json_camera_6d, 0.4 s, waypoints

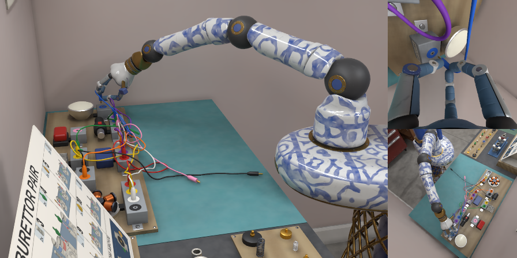R -328 -133 1656, -77 49 41, -60 -78 -20, 14, tips 0 -28 146, 8 -3 140, -7 -3 140. Base. Camera 1476, 1 -91 -41
{"arm": {"position": [-0.328, -0.133, 1.656], "rotation": [-0.223, 0.396, -0.891, -0.596, -0.778, -0.197], "gripper": 0.014, "thumb": [0.000, -0.028, 0.146], "index": [0.008, -0.003, 0.140], "middle": [-0.007, -0.003, 0.140]}, "base": [0.000, 0.000, 0.000]}

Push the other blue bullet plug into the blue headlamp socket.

{"arm": {"position": [-0.327, -0.131, 1.657], "rotation": [-0.221, 0.390, -0.894, -0.588, -0.785, -0.197], "gripper": 0.019, "thumb": [0.000, -0.027, 0.146], "index": [-0.011, -0.006, 0.128], "middle": [0.011, -0.006, 0.128]}, "base": [0.000, 0.000, 0.000]}
